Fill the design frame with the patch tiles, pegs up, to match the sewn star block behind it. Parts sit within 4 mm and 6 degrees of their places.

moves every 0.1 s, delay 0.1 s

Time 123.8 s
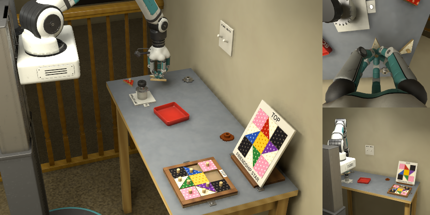C532 R499745716500600500566500575007t500489647i511497647m507509647r493509646l490497647e456601670

R533491445500517500500
R532496444499518500500
R531498444499519500500
R530499443500520500500
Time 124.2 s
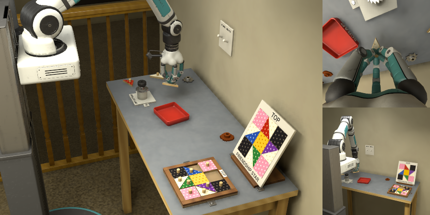C532 R512741695500600501581500559007t500489647i511497647m507509647r493509646l490497647e464596656

R529499442500521499500
R528499441499521499500
R526499440499522500500
R524499440500523500500
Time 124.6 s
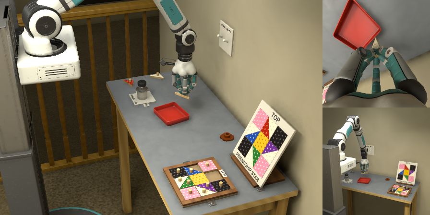C532 R527740667500600500596500528007t500489647i511497647m507509647r493509646l490497647e471596643

R522499439500523500500
R520499438499522500500
R519499438499522499500
R517499438500523499500
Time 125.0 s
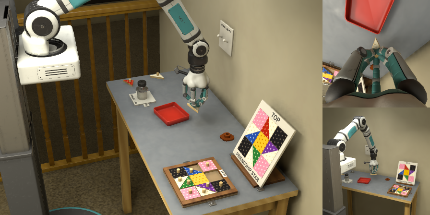C532 R537740641499600500600501494007t500489647i511497647m507509647r493509646l490497647e477597628

R514499437500523500500
R512499436500522500500
R511499436499521500500
R509499436499521500500
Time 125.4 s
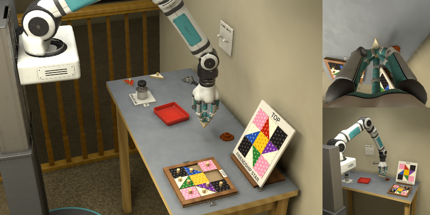C532 R544740617500600501593500464007t500489647i511497647m507509647r493509646l490497647e479599612

R508499436499520499500
R506499436500519499500
R505500436500518500500
R505503436499516500500
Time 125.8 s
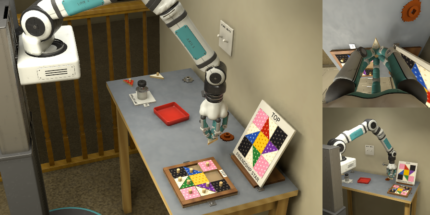C532 R548740586500600500576500435007t500489647i511497647m507509647r493509646l490497647e480603597

R504507439499515500500
R502513448500513500500
R501519460500510500500
R501521477499506499500
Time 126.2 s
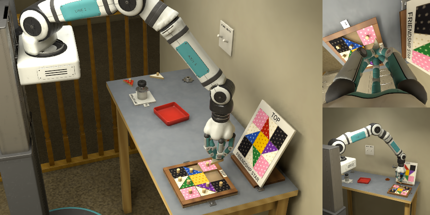C532 R550744560500600501559501419007t500489647i511497647m507509647r493509646l490497647e480612584

R500519491499503499500
R499513499
R499507500
R499503501
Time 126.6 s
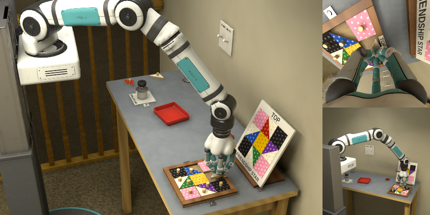C532 R551752553500600500554500416007t500489647i511497647m507509647r493509646l490497647e481620580

hold
hold
hold
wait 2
R498499502
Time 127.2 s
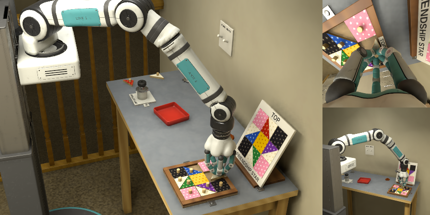C532 R551753553500600500554500416007t500489647i511497647m507509647r493509646l490497647e481621580

hold
hold
Rt500511493i485506490l517504490
hold
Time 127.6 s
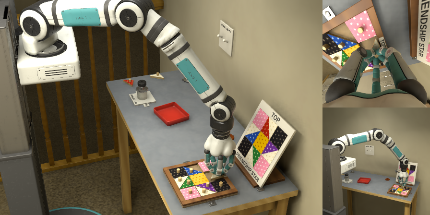C532 R551754554500600500554500416007t500489647i511497647m507509647r493509646l490497647e481621580

hold
hold
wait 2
R499499501500503500500
R499501501500504500500
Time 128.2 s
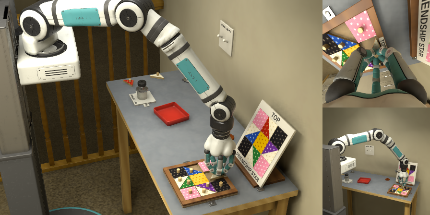C532 R551754554500600500554500416007t500489646i511497647m507509647r493509646l490497647e481621580

R499503500
R499504500500501500500
R499505500
R499505500
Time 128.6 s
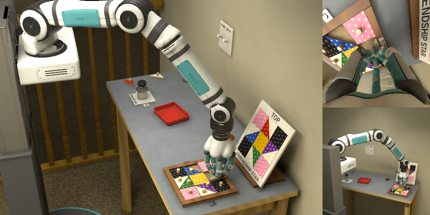C532 R551755554500600500550500414007t500489646i511497647m507509647r493509646l490497647e481622580

R499504500
R500502500
hold
R499499500
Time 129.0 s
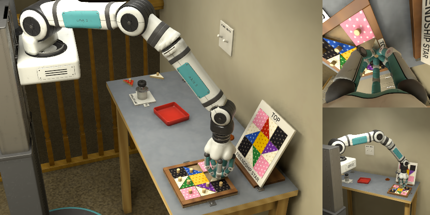C532 R551757554500600500550500414007t500489646i511497647m507509647r493509646l490497647e482624580

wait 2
Rt500506497i492503495m494493495r504494496l509503495
R499500500t500500501i499500500m500499500r500499500l501500500
Rt500499500i501500500m500501500r500501500l499500500
Rm500501500r500501500
R499501501t500499499i501500499m500501499r500501499l499500499
Rm501501499r499501499
Rt500496499i504499499m502503499r497503499l496499499
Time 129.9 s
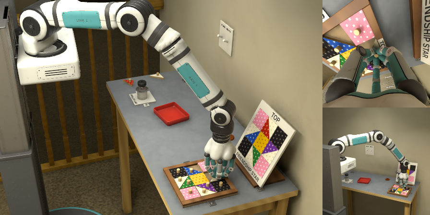C532 R551757554500600500550500414010t500487647i513496647m508511647r492511647l488496648e482625580

Rt500499500i501500500m501501500r499501500l498499500
R499494500t500497500i503499500m503504500r498503500l495498500
R498485500499500499500t500494500i505498500m505507500r497505500l490496500
R498475502499498498500t500491500i508497500m506508500r495507500l490497500
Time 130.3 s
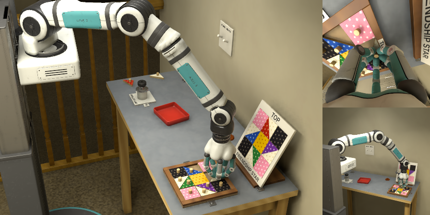C532 R551757554500600500550500414015t500485646i515495646m509512647r491513646l486495647e482624580

R498469505499497497500t500492500i508497500r495507500l492497500
R498466511498497495500r497505501
R497466517498496494500l498500500
R496468524498495494500t500499500
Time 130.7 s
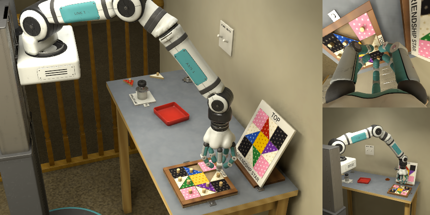C532 R551745556505600498553496415033t500476646i523493646m515520646r486520646l476492646e479611582

R494472530497495493500
R494477535497495492500
R493481539498494491500
R492485543498493489500
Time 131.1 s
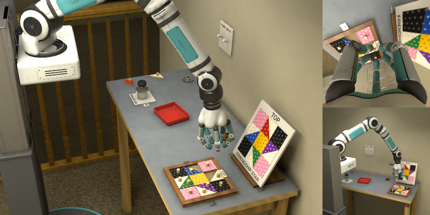C532 R549733568516599495558486420035t500475646i524492646m515520647r486521647l476492646e474595590

R491488546498493488500
R490491551498492487500
R489493556498491486500
R487496560499490484500
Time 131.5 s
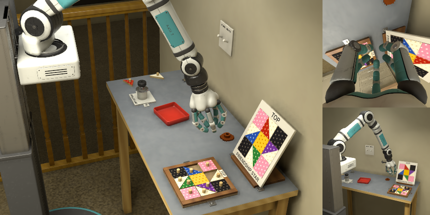C532 R546728588534594494563473428035t500475646i524492646m515520647r486521647l476492646e469584600

R485498563500489484500
R483500565501489484500
R481500565502488484500
R478501563502487486500
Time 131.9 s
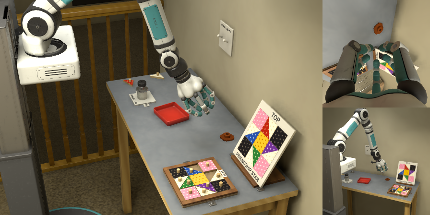C532 R541727615555583501566457438035t500475646i524492646m515520647r486521647l476492646e467580613

R477500562503486488500
R475500561503486492500
R473500560502486496500
R471499559501486500500
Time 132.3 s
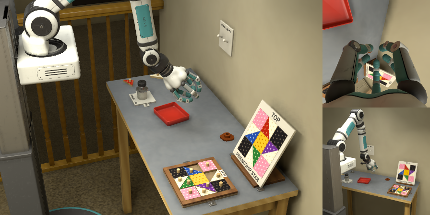C532 R531727643567572515568447450035t500475646i524492646m515520647r486521647l476492646e466582628

R469499558501486503500
R466499556499486507500
R465498555497486511500
R464498554495487513500
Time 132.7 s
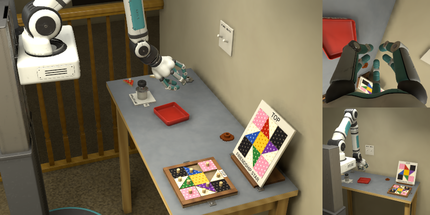C532 R519727666562574527577449463035t500475646i524492646m515520647r486521647l476492646e460580641

R462498553494487514500
R459498552492488515500
R458498550491488515500
R462499544492489513500
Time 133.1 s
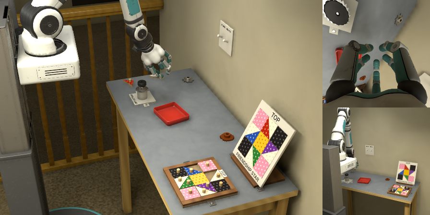C532 R500727693538588529592465485035t500475646i524492646m515520647r486521647l476492646e449576651

R469501535493492510500
R472502530493494509500
R469504532492493508500
R462509539490492509500
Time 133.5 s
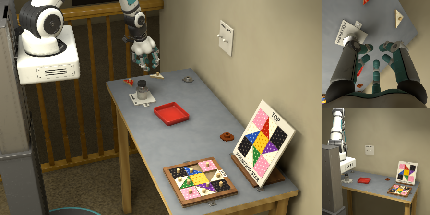C532 R485728709520596522598480501035t500475646i524492646m515520647r486521647l476492646e442577660

R458517542489492509500
R461525539490492508500
R469530530492493507500
R480530518494495505500
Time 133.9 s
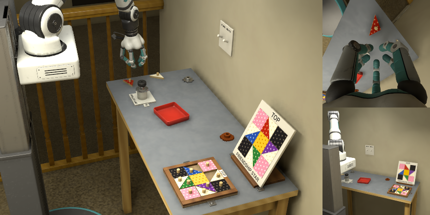C532 R468735726506600508599493515035t500475646i524492646m515520647r486521647l476492646e437587673

R489528509496496503500
R495523504498497502500
R497518501
R499511499500500500500
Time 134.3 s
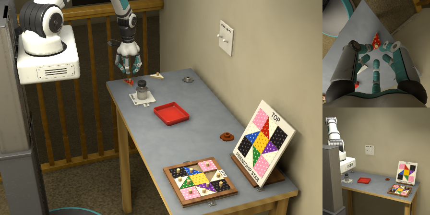C532 R462748732500600500598500522035t500475646i524492646m515520647r486521647l476492646e437599682

R499506499500500500500
hold
hold
hold
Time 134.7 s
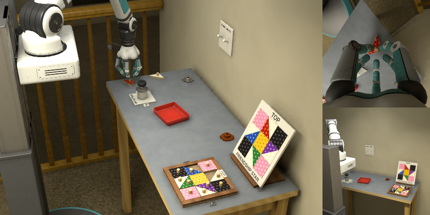C532 R462752732500600500598500522035t500475646i524492646m515520647r486521647l476492646e437602683

hold
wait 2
R500499497
hold
hold
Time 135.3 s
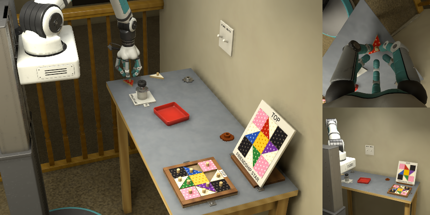C532 R462752731500600500598500522035t500475646i524492646m515520647r486521647l476492646e437602683

hold
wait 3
R500506500t500503500i497501500m498497500r502497500l503501500
R500513501t500504500i496501500m497496500r503495500l504501500
R499515501t500504500m497496500l504501500
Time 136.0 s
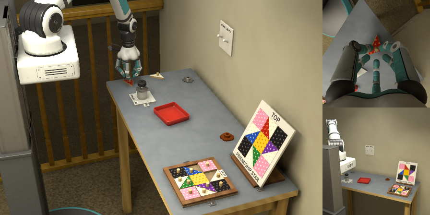C532 R462754732500600500598500522032t500476646i523493646m514519647r486520647l477493646e438603684

R499513500t500504500i496501500m497496500r503495500l505501500
R499508499t500504500i496502500m497496500r503495500l505501500
R500503498t500504500i496502500m497496500r503495500
Rt500504500i495502500m497496500r503495500l505502500
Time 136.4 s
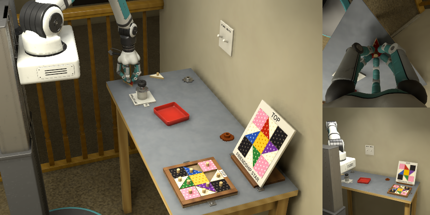C532 R462759732500600500598500522021t500481646i518494647m511515647r490514647l482494647e438608685

R499499499t500504500i495501500m496496499r504495499l505502500
Rt500504500i495501500m496495499r504495499l505502500
R499499499t500505500i495501500m497496500r504495499l505502500
Rt500503500i495502500m497496500r501499500l505502500
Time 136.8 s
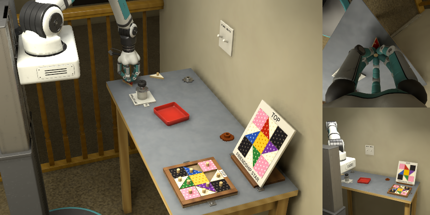C532 R462759732500600500598500522010t500486647i513495647m507510647r493509647l487496647e438608686

Rt500499500i499500500m497496500l506502500
R500498499t500504497i494502496m496495496r504494496l506502496
R500491499500499500500t500509495i488504492m493491492r508489492l511504492
R499482499t500512493i484506489m490487489r511485489l516505488
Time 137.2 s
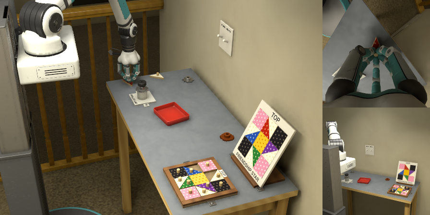C532 R463758732500600500598500522008t500486647i512496647m507509647r493509647l489496648e438608685

R500470497500497500500t500511494m491488490r510486490
R503462494500494500500i485504491l515504490
R510456488500492500500
R518455480500490500500
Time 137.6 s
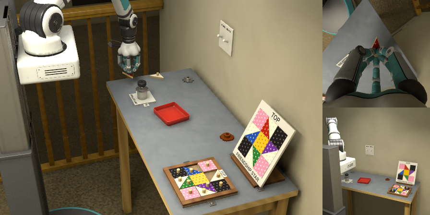C532 R464745731500600500596500528006t500487646i511496646m506508646r494508647l489497647e437599682

R528458470500489500500
R534464463500487500500
R539473458499486500500
R541480454499486500500
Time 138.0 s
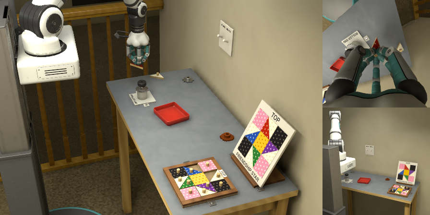C532 R477728718500600501589500545006t500487646i511496646m506508646r494508647l489497646e440585669

R541486452500485500500
R541491451500484499500
R540495450499483499500
R539497449499482500500
